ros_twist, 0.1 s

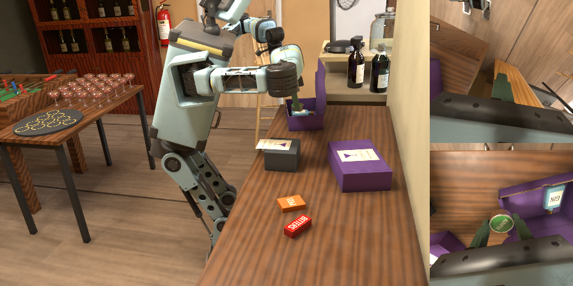R 411 -103 118, 20 0 -98, 0 100 0, 49. L 346 308 124, 0 7 -100, -1 100 7, 0. Base. Camera 279 -1589 675, -13 89 -43, 99 10 -10

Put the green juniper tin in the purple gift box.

right_twist: {linear: {x: 0.006, y: 0.141, z: -0.044}, angular: {x: 0.00, y: 0.00, z: 0.00}}
right_gripper: {position: 0.046}
left_twist: {linear: {x: 0.000, y: 0.000, z: 0.000}, angular: {x: 0.00, y: 0.00, z: 0.00}}
left_gripper: {position: 0.000}
cmd_vel: {linear: {x: 0.000, y: 0.000}, angular: {z: 0.00}}
